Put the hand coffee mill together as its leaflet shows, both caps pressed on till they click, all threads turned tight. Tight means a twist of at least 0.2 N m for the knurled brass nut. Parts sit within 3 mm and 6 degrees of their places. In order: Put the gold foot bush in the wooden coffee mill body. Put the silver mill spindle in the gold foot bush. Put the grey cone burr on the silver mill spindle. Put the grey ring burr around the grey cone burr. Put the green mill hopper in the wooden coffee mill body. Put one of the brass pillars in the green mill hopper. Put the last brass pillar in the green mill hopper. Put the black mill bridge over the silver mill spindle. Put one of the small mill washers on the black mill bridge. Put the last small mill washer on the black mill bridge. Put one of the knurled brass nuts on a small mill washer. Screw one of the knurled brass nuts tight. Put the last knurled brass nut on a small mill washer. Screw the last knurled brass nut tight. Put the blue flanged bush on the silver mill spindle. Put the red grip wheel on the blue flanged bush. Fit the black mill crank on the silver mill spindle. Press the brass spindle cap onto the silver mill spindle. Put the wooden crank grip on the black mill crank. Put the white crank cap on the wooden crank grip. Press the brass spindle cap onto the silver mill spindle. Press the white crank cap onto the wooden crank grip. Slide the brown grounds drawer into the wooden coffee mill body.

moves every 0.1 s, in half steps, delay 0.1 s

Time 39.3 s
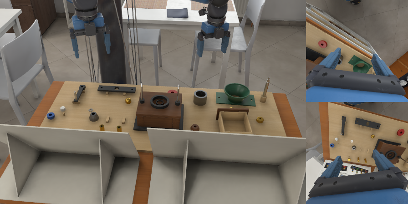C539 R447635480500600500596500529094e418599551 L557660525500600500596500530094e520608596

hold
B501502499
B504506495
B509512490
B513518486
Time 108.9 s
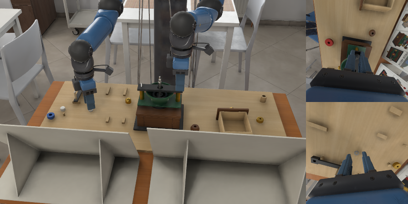C539 R438688477500600500542500409033e455624555 L521659464501600500491500400016e552619536

hold
R500504502
R500520502
R500532502
R500528502
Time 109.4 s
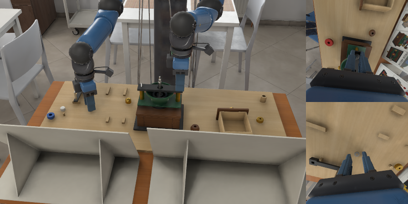C539 R438691477500600500542500409033e455624555 L521659464501600500491500400016e552619536

R500520500498500498467 L500500500500500500511
R500510500
R500502502500500500500
hold
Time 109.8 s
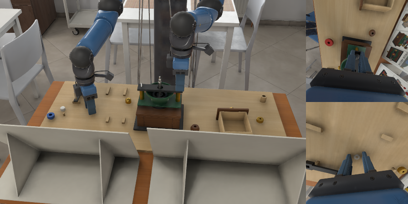C539 R438695477500600499542499409033e455624555 L521659464501600500491500400017e552618536

hold
hold
hold
R500502498
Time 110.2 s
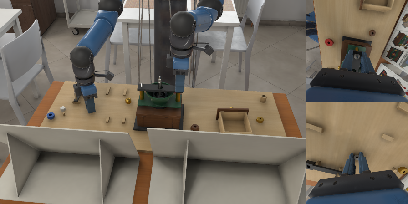C539 R438695478500600500542500409016e455624555 L521659464501600500491500400027e552619536

R502494498 L502496500500498500500
R505472495498498500500 L510484498500492500500
R515444493496494501500 L528478497500482500500
R537418489494490499500 L560484497500468500500
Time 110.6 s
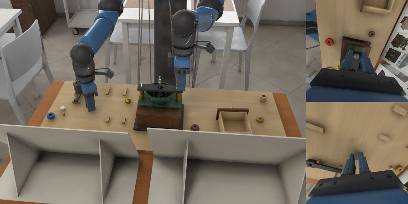C539 R439691477500600499543499410016e455624555 L523657464501600500495500400027e553619536

R558406486492488499500 L591496498500454500500
R574408483490488502500 L607504497500442500500
R584414481492486501500 L609508495500434500500
R592422480494486501500 L603510496500432500500
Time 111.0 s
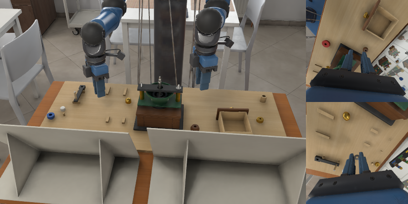C539 R452671473500600492551493414016e459624557 L543657463501600500533500406027e559620538

R596428479498486500500 L597508495498434500512
R600438482502486500500 L593510496500434498500
R601446484506488499500 L589512497500434498500
R595462487512490500500 L587514497500434500500
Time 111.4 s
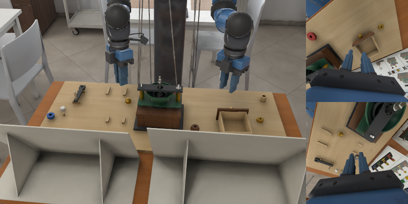C539 R474656469500600491560493420016e464623552 L564659462501600500575500434028e567622539

R579480490514494500500 L585518499500434500500
R548502494510496500500 L583522498500434500500
R520516498506498499500 L579532498500434500500
R506512501 L571544500498434498500
